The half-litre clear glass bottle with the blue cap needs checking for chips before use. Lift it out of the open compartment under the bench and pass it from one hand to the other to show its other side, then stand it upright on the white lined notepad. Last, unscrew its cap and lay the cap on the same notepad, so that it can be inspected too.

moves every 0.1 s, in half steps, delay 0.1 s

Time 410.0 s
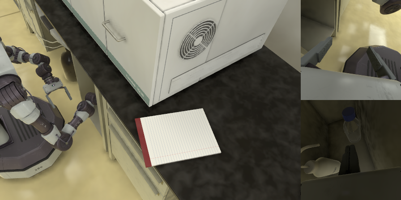C553 R481847508568560542553499415000e405821417 L391838489552551432424494436104e303817567

R508466486492514496540
R512448488488516502540e546474515
R518440494486516508540e548476535
R536442516492510510540e523494572
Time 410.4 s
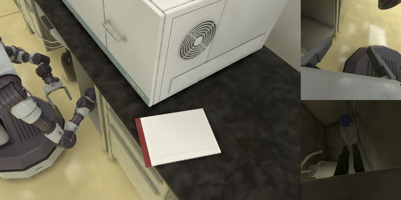C553 R484838505571564530544493411021e413817420 L391838489552551432424494436104e303817567

R550456537498504510538e503504596
R563480549506500508500e507494588
R569502553510498502500e517484564
R563530545510498496500e518484536
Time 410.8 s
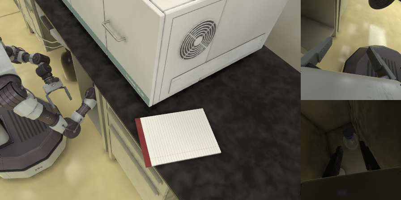C553 R497833515568567531543498410057e415816438 L391838489552552432424494436104e303817567

R550546533510500492500
R528534518506500492500
R510512504
hold
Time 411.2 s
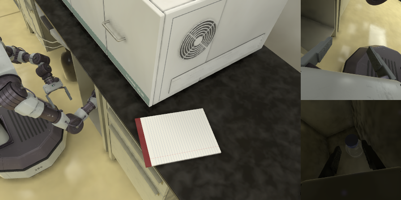C553 R504840520570563534544500410059e417814440 L391838489552551432424494436104e303817567

R500498498
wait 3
R502498498
hold
hold
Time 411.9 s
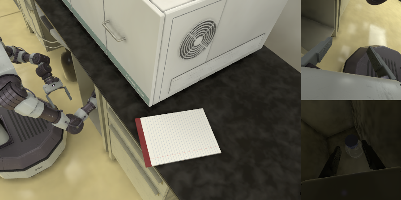C553 R504840519570563534544500410059e417814440 L391838489552551432424494436104e303817567

hold
R510510508502504500500
R522524516502510502500
R528530518502514502500
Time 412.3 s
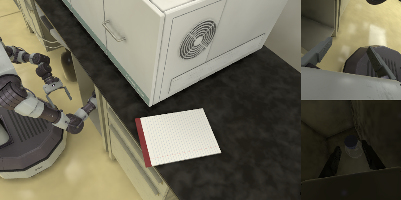C553 R506842520571562533542501409059e418813442 L391838489552552432424494436104e303817567

R530528516500514500500
R534528510498514498500
R532524508498514498500
R520512504500510498500
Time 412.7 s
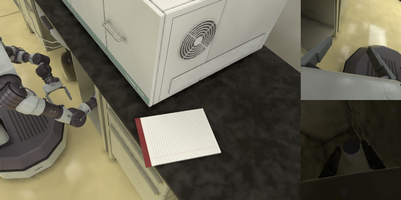C553 R513849523574563525532500405059e421808451 L391838489552552432424494436104e303817567

hold
R498498498
R498500498500500500460
R500500498500500500460
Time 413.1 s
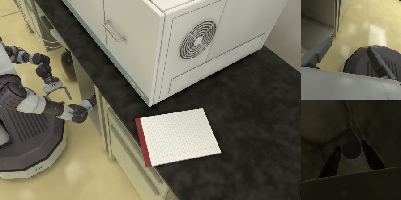C553 R514850524575562523529500404059e422808452 L391838489552551432424494436104e303817567

R500498500500500500460
R500496500500500500460
R498496500500500500490
R498496500500500500490
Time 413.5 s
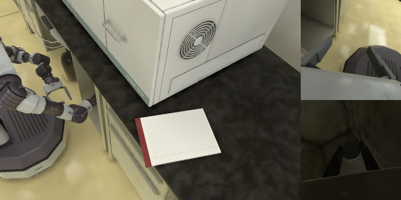C553 R515850524575562523529500404046e422808453 L391838489552551432424494436104e303817567

R498494498500500500490
R490480494
R478466488500498500500
R460472475500494498500e481528454
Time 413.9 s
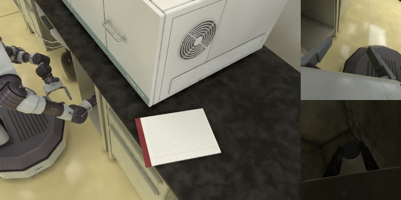C553 R513848523574563523530500404046e421809450 L391838489552551432424493436104e303817567

R445488459500490498500
R433496453500488500500
R427496457500486500500
R420498463500484500500
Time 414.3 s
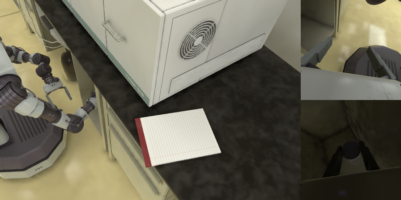C553 R501845515573563529537500407046e415817434 L391838489552551432423493436104e303817567

R416498469500482500500e451530433
R412498471502480500500e447528435
R410498473502478500500e445524435
R410498475500474498500e445518435
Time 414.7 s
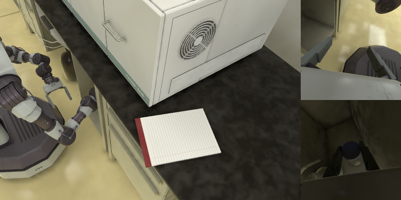C553 R483845508568563538549500413046e404822419 L391838489552551432424493436104e303817568

R412500475500472498500
R414500473500472500500
R416500473500472500500
R420502475500472500500
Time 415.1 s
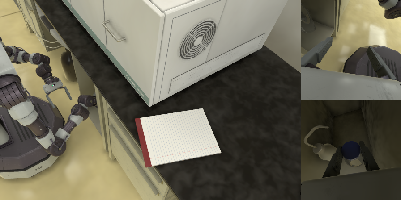C553 R465845503560562551565500424046e395823405 L391838489552551432423494436104e303817567

R430508477500476500500e475488444
R456516485500486500500
R480522494500494500500
R498514500
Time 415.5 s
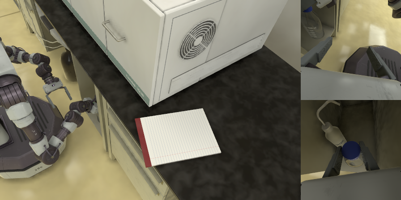C553 R453848499552562558575500434046e390822398 L391838489552551432424494436104e303817567

hold
hold
hold
R498500500502500500520
hold
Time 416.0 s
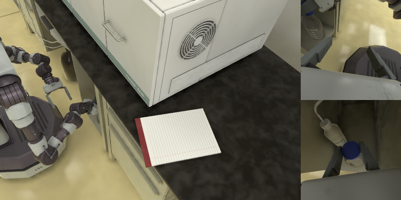C553 R453850499552562559575500434046e390822397 L391838489552552432424494436104e303817567

R498498500500500500500
R500498500
hold
hold
